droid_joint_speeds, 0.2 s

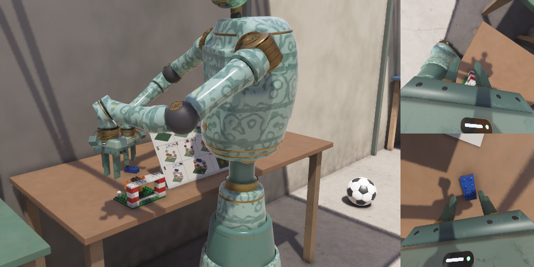R joints 42 57 -76 78 87 -66 -104, 387 -416 53, -1 1 -100, 57 82 0, 51. L joints 60 20 -71 79 95 -111 -48, 487 107 200, 0 1 -100, 67 -74 -1, 34. Torso joints 457. Base. Camera 523 1390 692, -24 -93 -28, -97 25 -1

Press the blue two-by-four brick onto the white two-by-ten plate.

[-0.06, -0.08, -0.02, -0.02, -0.10, 0.07, 0.15, 0.54, 0.00, 0.00, 0.00, 0.00, 0.00, 0.00, 0.00, 0.69, 0.000, 0.000, 0.000, 0.00]
